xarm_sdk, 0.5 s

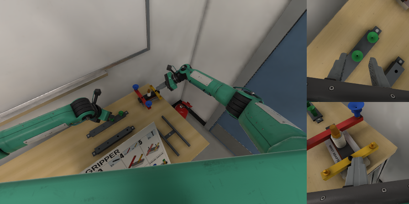R 706 -98 56, -1 80 -61, 100 3 3, 0. L 517 199 88, 37 -20 -91, -47 -88 1, 44. Base. Camera 119 -5 743, 57 -6 -82, -10 -99 0
right.set_servo_cartesian([705.8, -97.7, 55.6, 177.5, -52.6, 93.5])
right.set_gripper_position(0)
left.set_servo_cartesian([516.7, 199.4, 87.6, 179.5, -24.8, -27.6])
left.set_gripper_position(340)
base.move(0.0, 0.0, 0.0)

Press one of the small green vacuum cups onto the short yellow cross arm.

right.set_servo_cartesian([700.3, -99.1, 28.4, 179.3, -50.0, 92.2])
left.set_servo_cartesian([525.0, 195.2, 61.4, 179.4, -24.7, -27.6])
